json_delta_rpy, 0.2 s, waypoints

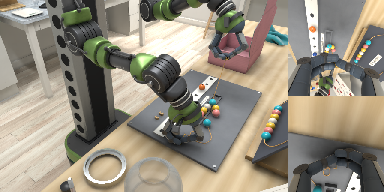R 602 -262 1, 0 0 -100, -96 -28 0, 0, tips 0 -6 129, 12 6 130, -12 6 131. L 605 11 164, 23 -30 -93, 97 10 21, 0, tips 0 7 129, 12 -3 128, -12 -9 131. Base. Camera 805 -717 523, -49 65 -59, 80 60 0

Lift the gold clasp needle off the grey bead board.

{"right": {"position": {"x": 0.7, "y": 0.1, "z": 1.1}, "rotation": {"roll": -0.1, "pitch": 0.2, "yaw": 0.6}, "grip": 0.03, "thumb": {"thumb_x": 0.0, "thumb_y": -6.0, "thumb_z": 0.0}, "index": {"index_x": 0.0, "index_y": 5.5, "index_z": 0.0}, "middle": {"middle_x": 0.0, "middle_y": 6.6, "middle_z": 0.0}}, "left": {"position": {"x": 0.0, "y": 0.2, "z": 0.0}, "rotation": {"roll": 0.5, "pitch": 0.4, "yaw": -0.1}, "thumb": {"thumb_x": 0.0, "thumb_y": -4.1, "thumb_z": -2.3}, "index": {"index_x": 0.0, "index_y": 0.8, "index_z": -0.7}, "middle": {"middle_x": 0.0, "middle_y": 11.7, "middle_z": -8.8}}, "base": {"forward": 0.0, "left": -0.5, "turn_left": -0.1}}
